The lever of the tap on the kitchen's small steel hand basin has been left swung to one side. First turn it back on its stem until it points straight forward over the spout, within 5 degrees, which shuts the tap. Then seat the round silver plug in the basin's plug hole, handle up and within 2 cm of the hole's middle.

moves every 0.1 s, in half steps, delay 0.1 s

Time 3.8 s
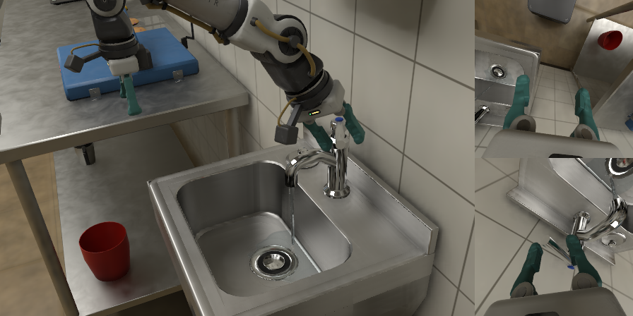C532 R534599409549587509418542539038e444516379 L441596454500600500464500593072e385489448

hold
hold
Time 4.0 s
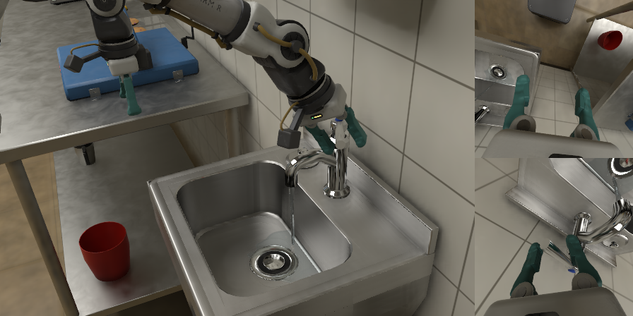C532 R534599409549587509418542539038e444516380 L441596454500600500464500593072e385488448

hold
hold
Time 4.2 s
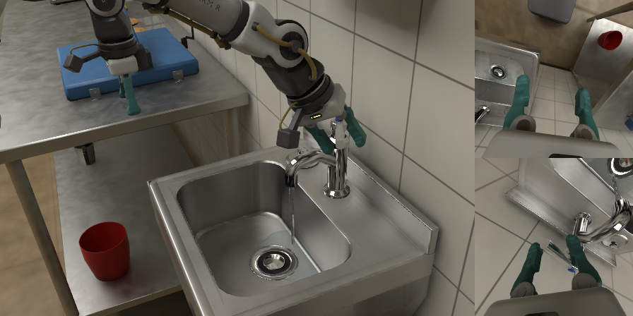C532 R534599409549587509418542539038e444516380 L441596454500600500464500593072e386489448

hold
R496496499
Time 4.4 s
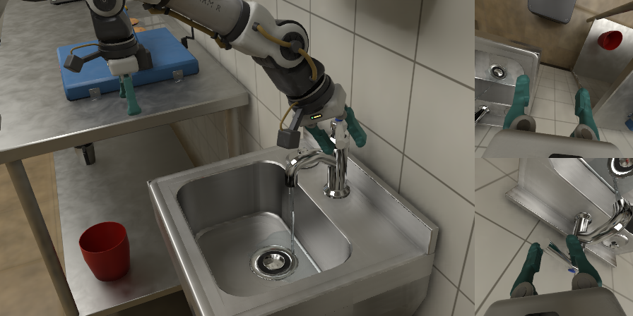C532 R534599409549587509418542539038e444516379 L441596454500600500464500593072e386489448

hold
hold
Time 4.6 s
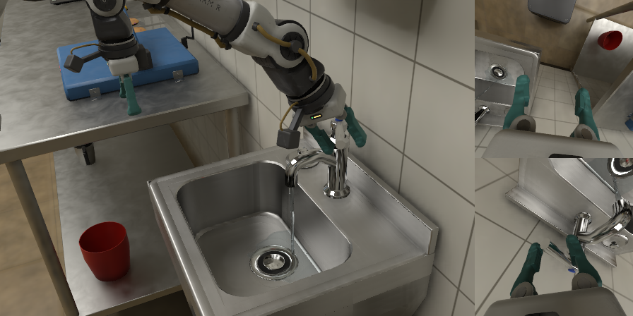C532 R534599409549587509418542539038e444515379 L441596454500600500464500593072e386489448

hold
R487498501508512501500
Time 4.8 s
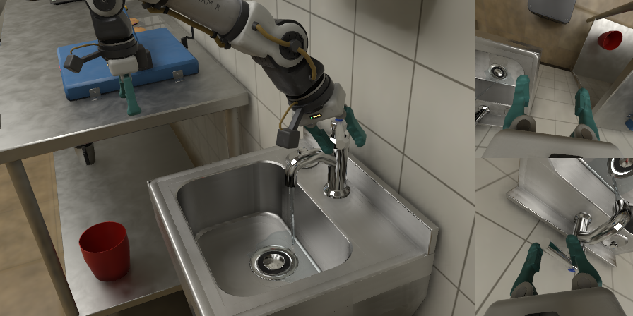C532 R534599409549587509418542539038e444515379 L441596454500600500464500593072e386489448

R474498505514526503500
R464498512518532503500
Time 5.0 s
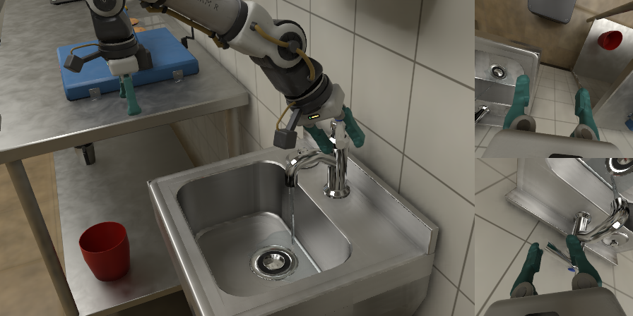C532 R532599409549587509421540547038e443514380 L441596454500600500464500593072e386489448

R460498517518532503500
R457498523519532505500
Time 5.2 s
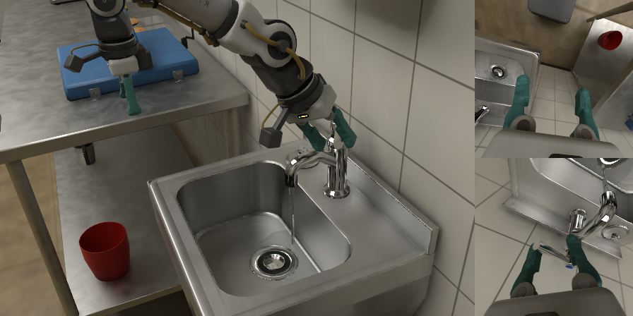C532 R529599411550586509427536558039e440511382 L441596454500600500464500593072e386489448

R459500530519532505500
R465502536518532504500
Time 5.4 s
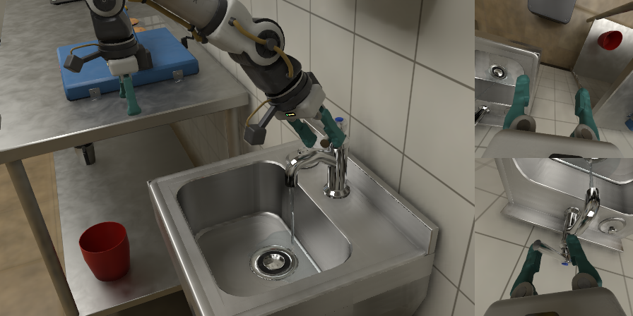C532 R525598413550586510434530568039e438510385 L441596454500600500464500593072e386489448

R470502540518532504500
R475502544518532504500
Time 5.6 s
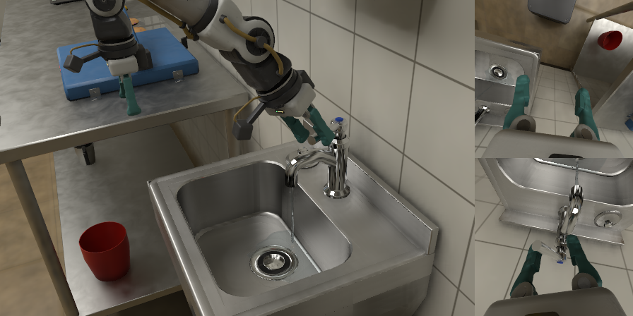C532 R522599417550586509441525577039e436509388 L441596454500600500464500593072e386489448

R479500544518532504500
R485500539519532505500
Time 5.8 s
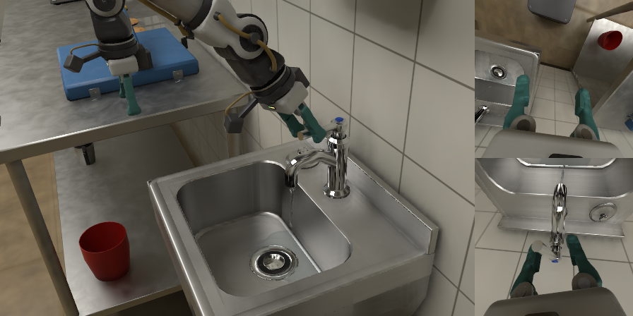C532 R520599420549587509450520584039e434510391 L441596454500600500464500593072e386489448

R491498531518530503500
R494500521512520502500
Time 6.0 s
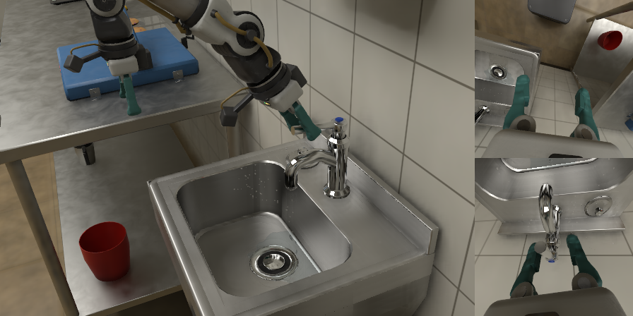C532 R520599422549587509460514591041e433510393 L441596454500600500464500593072e386489448

R494500517
hold
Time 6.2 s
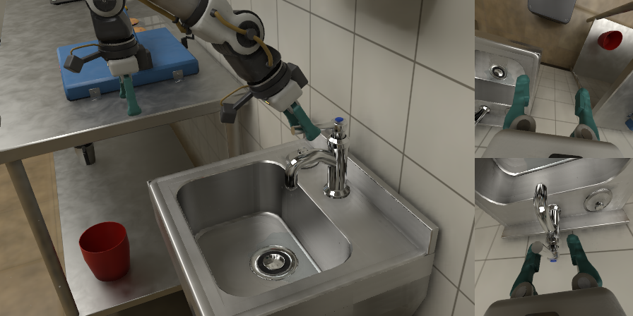C532 R520598423549587508464512593041e433511394 L441596454500600500464500593072e386489448

hold
hold
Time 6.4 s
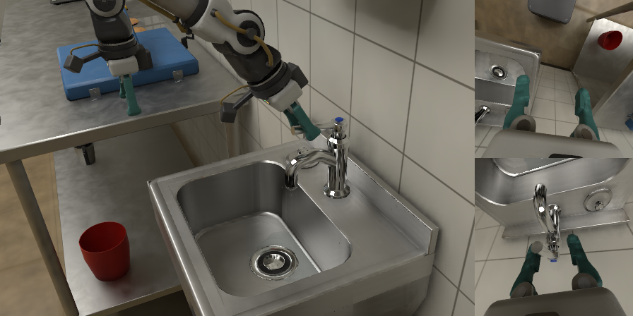C532 R520598423549587508464512593041e433511394 L441596454500600500464500593072e386489448

R490494503
R485484494502498501507
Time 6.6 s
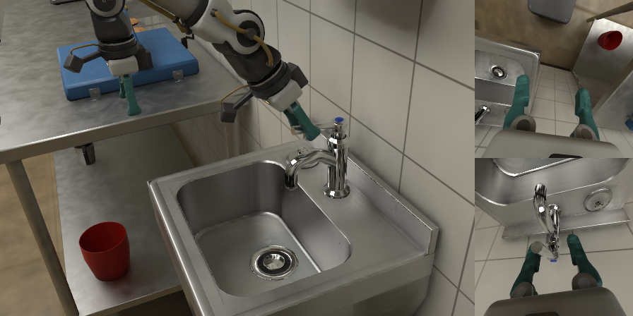C532 R520598422549587509464512592040e433511394 L441596454500600500464500593072e386489448

R473462492
R464444499500498500500
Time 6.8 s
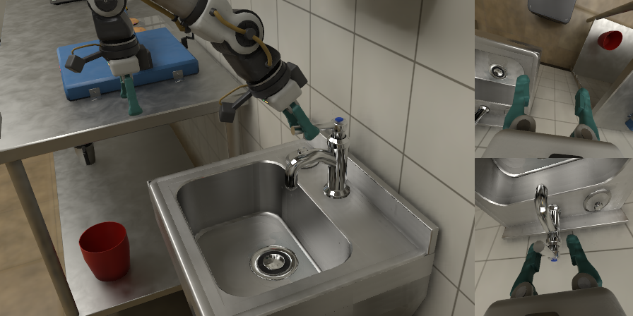C532 R519596422549587509463511592039e431507392 L442596455500600500464500593072e385489448

R466458534502492501500
R476490570504488501500 L496498499
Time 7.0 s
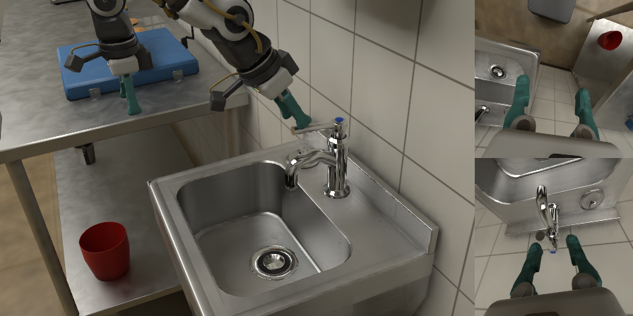C532 R516591422549587510463511592038e429505391 L441596455500600500464500593072e385488448

R491528588507484503500
R496556584507484505500
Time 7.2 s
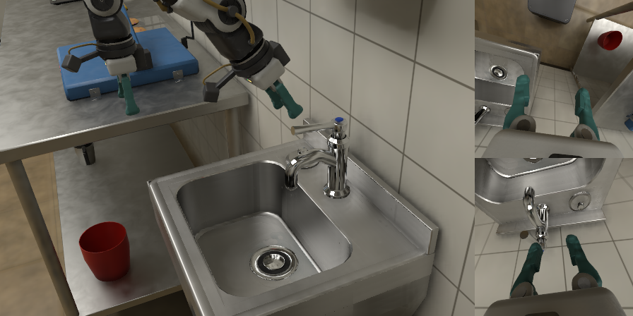C532 R514591430548587514458509590038e429505393 L441596454500600500464500593072e385489448

R497576571507482503500
R496582556507482503500
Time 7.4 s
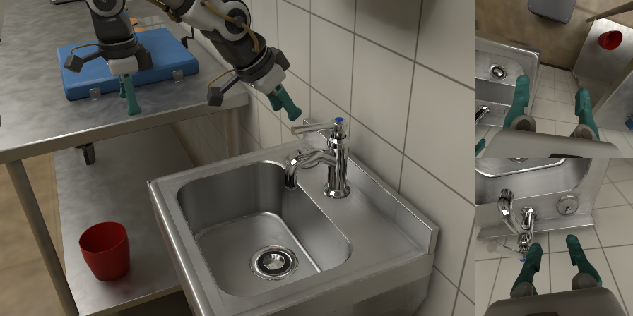C532 R514600440545587519452505587038e433513396 L441596455500600500464500593072e386489448

R497584542510484502500
R503582533509486503500
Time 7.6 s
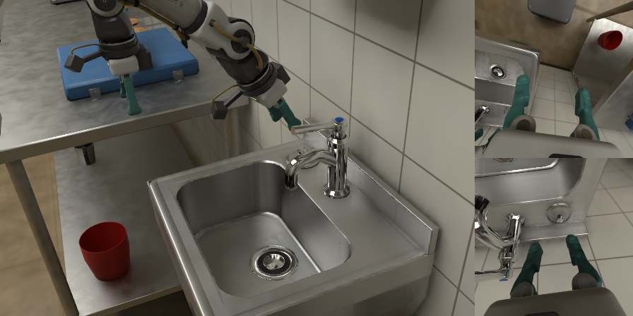C532 R514609445543587524447503585038e437519397 L441596455500600500464500593072e385489448

R510568525506490502500
R517548517
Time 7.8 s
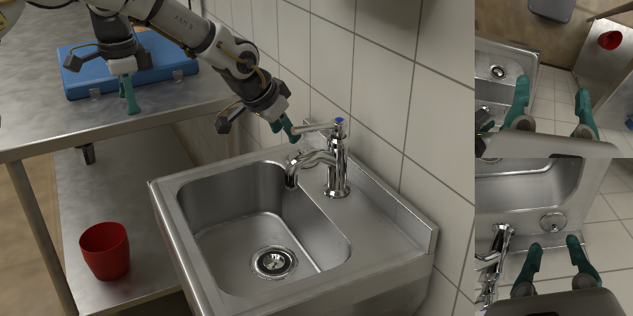C532 R515617448541587528444500583038e440526397 L441596455500600500464500593072e385489448

R512524509
hold
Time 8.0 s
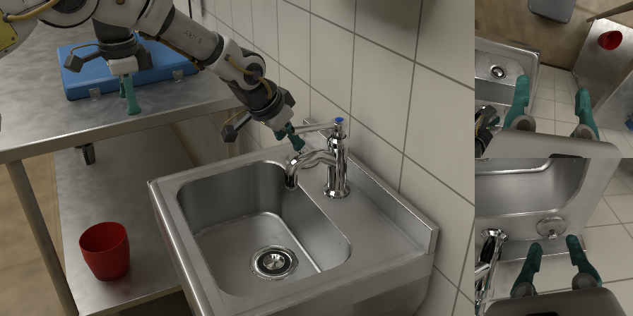C532 R517620449541587528444500583038e442530398 L441596455500600500464500593072e385489448

R498498499
hold
